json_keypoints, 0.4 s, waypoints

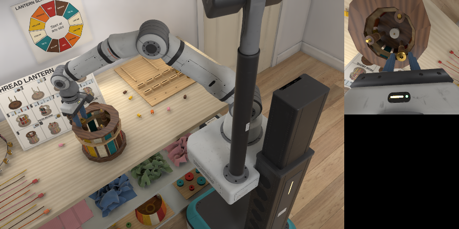R 458 503 178, 0 0 -100, -62 78 0, 35. Base. Camera -519 619 1092, 61 -33 -72, -56 -83 -9
{"arm": {"points": [457.7, 502.6, 297.5, 474.8, 480.8, 177.5, 440.4, 524.3, 177.6]}, "base": [0.0, 0.0, 0.000]}

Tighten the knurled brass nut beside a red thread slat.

{"arm": {"points": [458.2, 502.8, 297.4, 470.9, 486.5, 177.4, 444.9, 518.8, 177.5]}}
